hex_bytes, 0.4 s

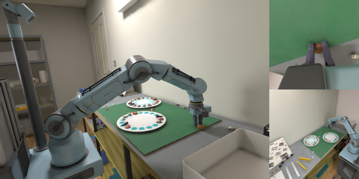R 295 356 723, 1 100 0, 97 -1 25, 19. Camera 1221, -2 20 98, 100 9 0

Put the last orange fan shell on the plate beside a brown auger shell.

73E7FB802800800800BC0
